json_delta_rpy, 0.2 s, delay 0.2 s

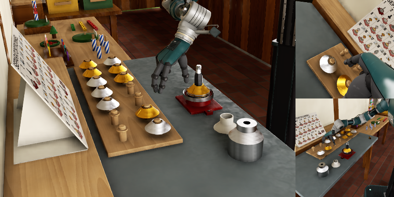R 610 -69 143, 2 -2 -100, 99 -16 2, 96, tips 15 -12 123, 24 103 125, 7 106 125, -10 40 66, -21 39 60. Base. Camera 1467 656 615, -65 -63 -42, -68 73 -4

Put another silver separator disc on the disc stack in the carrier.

{"arm": {"position": {"x": 32.2, "y": 4.8, "z": -22.9}, "rotation": {"roll": -0.2, "pitch": 0.0, "yaw": -1.3}}}
